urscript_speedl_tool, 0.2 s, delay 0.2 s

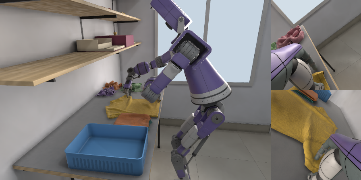R -79 554 1505, 0 100 0, -42 0 -91, 21, tips 15 22 124, 15 72 125, 6 44 75, -10 40 66. L 179 554 1369, 1 100 0, -25 0 -97, 22, tips 15 -21 124, 15 -73 126, 6 -43 74, -10 -40 66. Base. Camera 569, -1 32 95, 100 3 0

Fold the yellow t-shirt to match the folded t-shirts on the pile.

speedl(in_tool([0.000, 0.000, 0.000, 0.00, 0.00, 0.00]), a=5) # right
rq_move(221) # right
set_thumb([0.000, 0.031, -0.005]) # right
set_index([0.000, -0.031, -0.005]) # right
set_middle([0.000, 0.000, -0.011]) # right
set_ring([0.000, 0.000, -0.011]) # right
speedl(in_tool([0.000, 0.000, 0.000, 0.00, 0.00, 0.00]), a=5) # left
rq_move(224) # left
set_thumb([0.000, -0.035, -0.010]) # left
set_index([0.005, 0.032, -0.010]) # left
set_middle([0.000, 0.000, -0.011]) # left
set_ring([0.000, 0.000, -0.010]) # left
set_base([0.000, 0.000, 0.00])
